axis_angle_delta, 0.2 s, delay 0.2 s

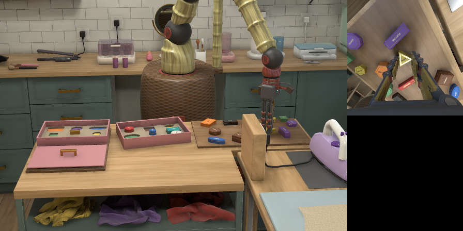R 511 365 46, 0 0 -100, 88 -48 0, 32. Camera 2557 -10 829, -94 0 -34, 0 100 -1

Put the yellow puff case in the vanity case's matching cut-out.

position: 0.0 0.0 0.2; rotation: -0.27 0.19 -0.94 0.3; gripper: 2.6
